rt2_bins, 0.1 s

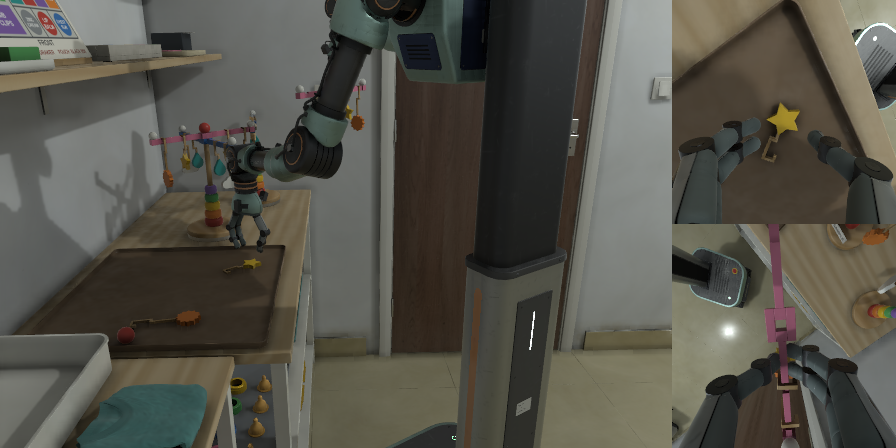R 654 -46 1257, 0 0 -100, 93 37 1, 2, tips 0 -10 145, 12 9 146, -12 9 146. L 454 368 888, 1 1 -100, -90 -45 -2, 51, tips 0 35 145, 12 -33 146, -12 -34 146. Base. Camera -784 830 1390, 81 -48 -33, -51 -86 -2

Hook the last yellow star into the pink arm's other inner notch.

0 128 128 128 128 128 128 255 128 128 128 128 128 128 128 128 128 128 128 125 128 128 128 151 128 128 128 128 128 128 128 128 128 128 128 128
